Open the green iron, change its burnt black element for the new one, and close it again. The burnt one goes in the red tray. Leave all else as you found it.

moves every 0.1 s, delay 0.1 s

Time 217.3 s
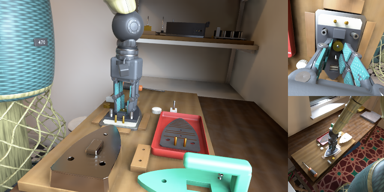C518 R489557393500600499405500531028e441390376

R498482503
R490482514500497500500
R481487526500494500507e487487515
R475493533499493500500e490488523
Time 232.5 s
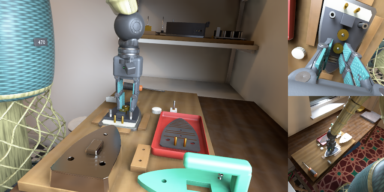C518 R490557401500600499401500515027e442390377

R495500507e499498506
R493500486e496498490
R495499472e494498479
R499500477e497500482
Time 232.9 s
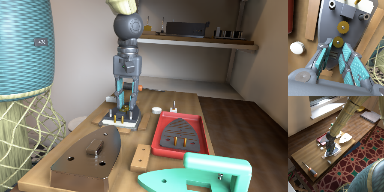C518 R488557401501600499401501515027e442390380

R504500493e501502493
R507500515e504502510
R506500528e506501521
R504500523e504501517
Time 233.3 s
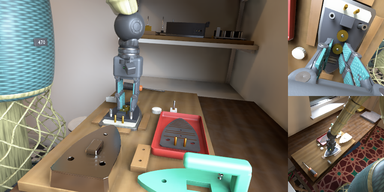C518 R490557401500600499401500515027e442391377

Re502500505
hold
hold
hold
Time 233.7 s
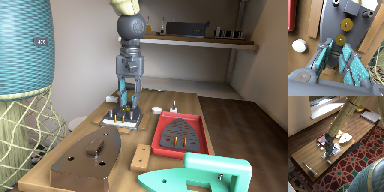C518 R490557405500600499401501515027e444391381

hold
R497499501500501500500
R494499499
R493500486500501500500
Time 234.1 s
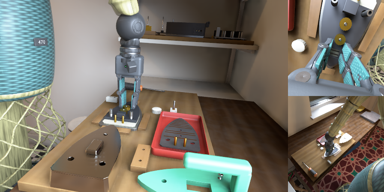C518 R490557405500600499401501516027e443390382

R495500474
R499500477
R504500492
R507500515e505503509
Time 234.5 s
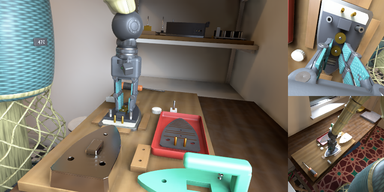C518 R488557397501600500401501517027e442390376

R506500529e506502520
R501500522e503500518
R495500506e499498507
R492500486e496498490
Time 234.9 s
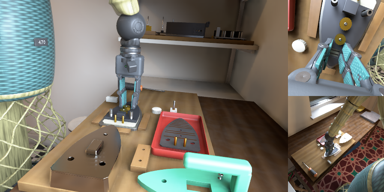C518 R490557405500600499401501517027e443391382

R494500473e494499479
R499500477e497501482
R504500492e501502493
R507500515e505502510
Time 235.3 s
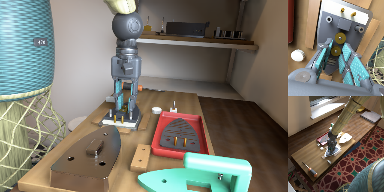C518 R489557397501600500401501517027e442390376

R506500529e506502521
R502500523
R495500506
R492500486
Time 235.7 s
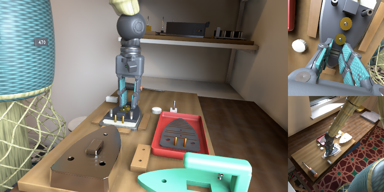C518 R490557405500600499401500517027e443391382

R494500473
R499500477
R504500492
R507500514e505502509
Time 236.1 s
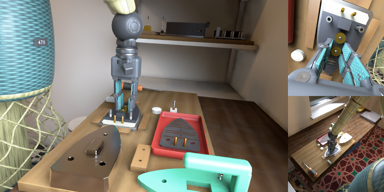C518 R489557397501600500401501517027e442390376

R506500529e506502520
R502500524e504500518
R496500507e499498506
R493499486e495497490
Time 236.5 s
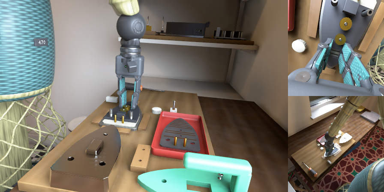C518 R490557405500600499401501517027e443391382

R493500473e494498479
R499500477e497500481
R504500493e501502492
R507500514e504502510
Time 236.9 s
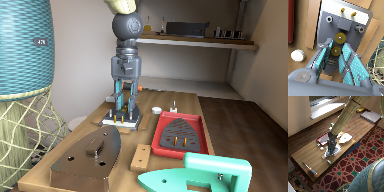C518 R489557397501600499401501517027e442390376

R507500528e506502521
R505500523e504501517
R502500509e502500507
R500500501
